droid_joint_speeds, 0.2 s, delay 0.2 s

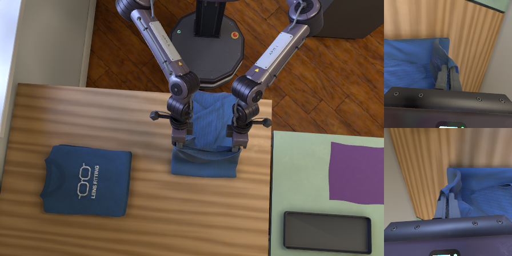R joints 118 8 -127 59 -56 16 57, 736 -101 1009, 51 -1 -86, -86 0 -51, 4. L joints 114 11 -118 57 -62 10 50, 735 105 1009, 50 0 -87, 87 0 50, 4. Torso joints 650. Base. Camera 828 -58 2074, -14 0 -99, -6 100 1

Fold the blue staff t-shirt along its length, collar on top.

[0.17, 0.36, 0.14, 0.80, -0.05, -0.41, 0.29, 0.99, 0.13, 0.38, 0.13, 0.82, -0.07, -0.38, 0.33, 1.00, 0.000, 0.000, 0.000, 0.00]
